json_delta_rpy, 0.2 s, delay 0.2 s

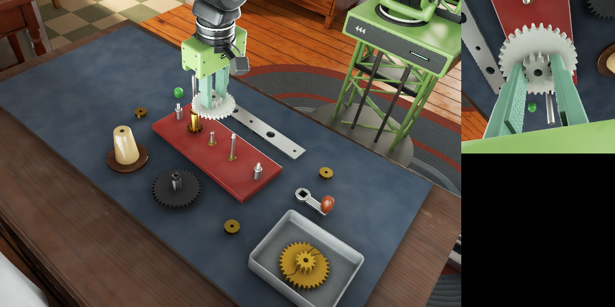R 904 1 145, 0 0 -100, 100 1 0, 28. Camera 1302 413 606, -51 -46 -73, -71 71 5

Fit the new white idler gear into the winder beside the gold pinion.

{"arm": {"position": {"x": 0.4, "y": 0.0, "z": -24.0}, "grip": 0.00}}
